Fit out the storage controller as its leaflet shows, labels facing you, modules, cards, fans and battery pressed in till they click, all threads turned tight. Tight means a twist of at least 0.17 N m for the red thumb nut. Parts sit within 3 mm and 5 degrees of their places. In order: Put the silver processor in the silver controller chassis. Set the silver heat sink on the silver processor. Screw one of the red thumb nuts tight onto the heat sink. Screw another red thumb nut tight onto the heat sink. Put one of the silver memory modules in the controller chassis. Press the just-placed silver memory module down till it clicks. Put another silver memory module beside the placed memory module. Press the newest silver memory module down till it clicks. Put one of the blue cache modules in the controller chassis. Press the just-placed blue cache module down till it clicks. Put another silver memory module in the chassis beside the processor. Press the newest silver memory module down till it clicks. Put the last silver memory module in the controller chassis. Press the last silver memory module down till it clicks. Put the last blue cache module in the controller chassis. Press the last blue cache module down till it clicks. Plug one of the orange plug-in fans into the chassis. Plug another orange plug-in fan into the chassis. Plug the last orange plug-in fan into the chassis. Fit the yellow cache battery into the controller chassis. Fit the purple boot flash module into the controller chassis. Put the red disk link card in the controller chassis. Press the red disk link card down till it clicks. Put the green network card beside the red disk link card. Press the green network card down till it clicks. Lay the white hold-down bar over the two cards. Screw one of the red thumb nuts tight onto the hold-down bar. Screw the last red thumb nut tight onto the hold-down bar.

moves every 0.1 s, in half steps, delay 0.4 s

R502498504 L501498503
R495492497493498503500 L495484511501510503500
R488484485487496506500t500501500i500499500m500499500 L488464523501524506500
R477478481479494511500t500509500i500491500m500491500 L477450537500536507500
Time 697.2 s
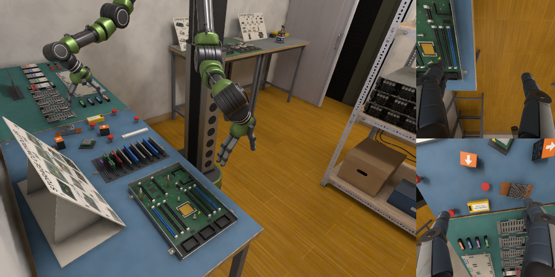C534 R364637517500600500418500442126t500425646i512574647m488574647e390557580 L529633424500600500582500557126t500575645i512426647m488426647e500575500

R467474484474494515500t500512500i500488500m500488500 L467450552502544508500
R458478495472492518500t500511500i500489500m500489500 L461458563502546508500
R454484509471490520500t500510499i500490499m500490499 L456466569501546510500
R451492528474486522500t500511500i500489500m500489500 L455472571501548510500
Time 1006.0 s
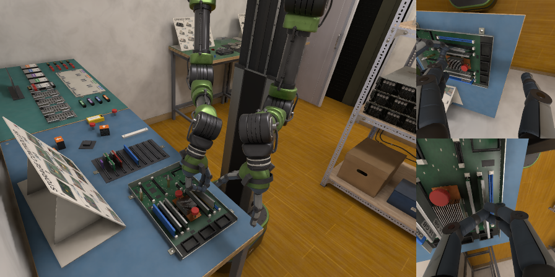C534 R498659406521598504575482564000t500497642i512505645m488506645e494595502 L525638376473596512558526423126t500575645i512426646m488426646e566604457

hold
hold
hold
R498500506
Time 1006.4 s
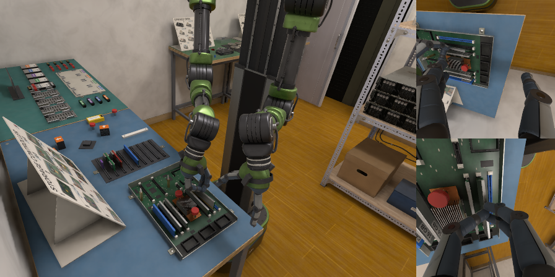C534 R498659406523597506574479563000t500498642i512506646m488506645e494595501 L525638376473596512558526423126t500575645i512426646m488426646e566604457

R499498509
hold
R498498506
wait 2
R501498503
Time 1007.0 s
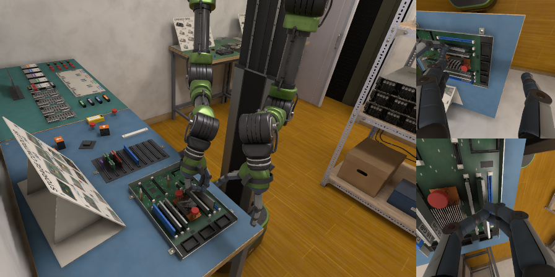C534 R498659407523597506574478563000t500498642i512506646m488506645e494595501 L525638376473596512558526423126t500575645i512426646m488426646e566604457

R502498504
R504500505
R504500505
hold
R502498504
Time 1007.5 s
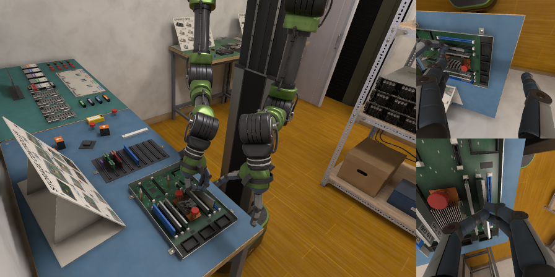C534 R498659407523597506574478563000t500498641i512506646m488506645e494595501 L525638376473596512558526423126t500575645i512426646m488426646e566604457

hold
hold
hold
L495500497501484503500t500491500i500509500m500509500
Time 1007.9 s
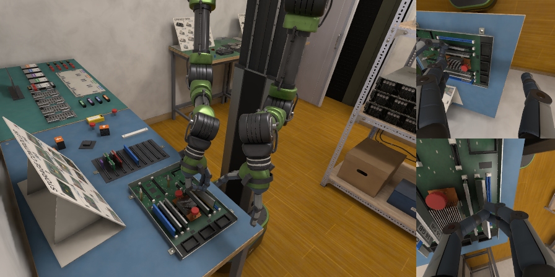C534 R498659407523597506574478563000t500499641i512506646m488506646e494595502 L525638376473596512558526423126t500575645i512426646m488426646e566604457

L490504494502468504500t500488500i500513500m500513500
L488506490504456505500t500488500i500512500m500512500
L486506491507452504500t500489500i500511500m500511500
L486506491508450505500t500489500i500512500m500512500
L486506491510450506500t500489500i500512500m500512500
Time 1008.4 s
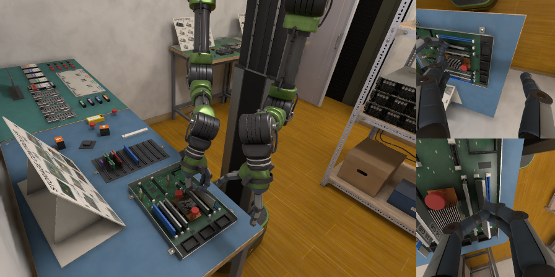C534 R499659407523597506574478563000t500499641i512506646m488506646e494595502 L524638375472595511561526425123t500571646i512431647m488431647e566604457

L488506493509450508500t500489500i500512500m500512500
L489506495509450508500t500489500i500512500m500512500
L490504496511452509500t500489500i500512500m500512500
L489504498511452509500t500489500i500512500m500512500
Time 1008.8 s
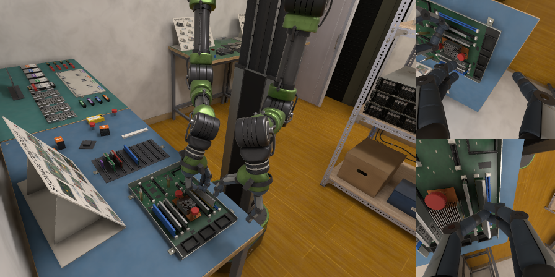C534 R499659407523597506574478563000t500499641i512506646m488506646e494595502 L522639373467594507577531445094t500556646i512446647m488446647e564604454

L489506498512452510500t500489500i500512500m500512500
L489506498511452512500t500488500i500512500m500512500
L489506498510452514500t500488500i500512500m500512500
L489506498509454515500t500487500i500512500m500512500
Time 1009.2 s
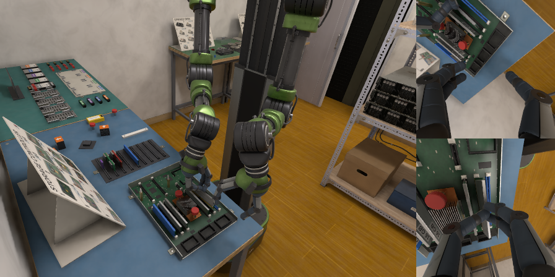C534 R499659407523597506574478563000t500499641i512506646m488506646e494595502 L520640372461592502588537470067t500544646i512459647m488459647e563604452

L489506498510454518500t500487500i500512500m500512500
L489506498509454520500t500492498i500506499m500506499
L490506501509456523500t500497500i500503500m500503500
L492508502511456524500t500493498i500505499m500505499
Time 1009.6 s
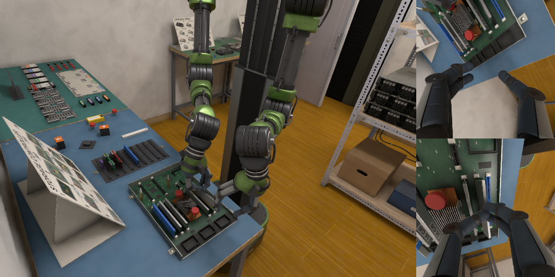C534 R499659407523597506574478563000t500499641i512506646m488506646e494595502 L518642371455589496589545496040t500530646i512473647m488473647e563603450

L494508506514456523500t500483494i500513496m500513496
L495506508516458524500t500496499i500503499m500503499
L497506512518458523500t500504502i500498501m500498501
L498506515520460524500
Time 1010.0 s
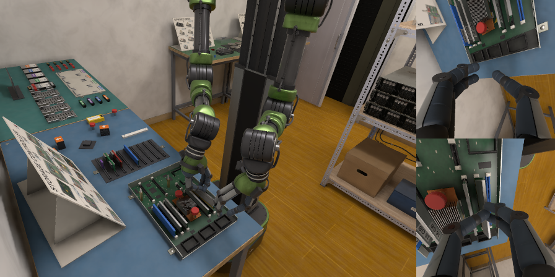C534 R499659407523597506574478563000t500499641i512506646m488506646e494595502 L516643370447584488582554521023t500521645i512481646m488481646e564604451

L499508516523462524500
L499508516524462522500
L501506517526464523500
L502506520526464523500
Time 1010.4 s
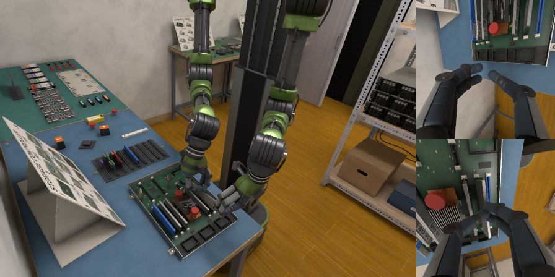C534 R499659407523597506574478563000t500499641i512506646m488506646e494595502 L515644371440578482566561544013t500515644i512485646m488485646e565604453

L502506520527464524500
L502506520528466523500
L503506521530466524500
L503508521530468524500
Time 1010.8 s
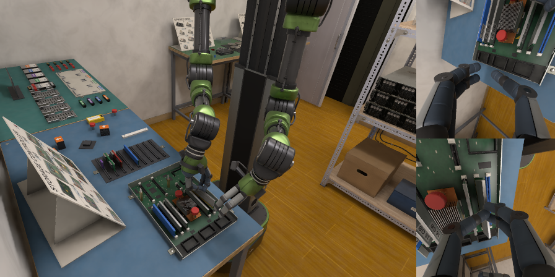C534 R499659407523597506574478563000t500499641i512506646m488506646e494595502 L515646373435573478547561564019t500519646i512483647m488483647e567604456

L505508522533468523500
L503506521533470523500
L503506521536470522500
L502508523536470522500
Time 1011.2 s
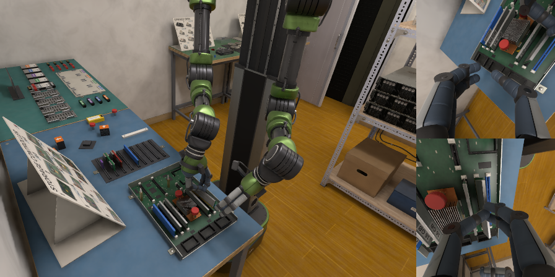C534 R499659407523597506574478563000t500499641i512506646m488506646e494595502 L515647376430567476525554580019t500519646i512483647m488483647e568605459

L503508521537472521500
L503506521535474520500
L502502515526482514500
L501500510
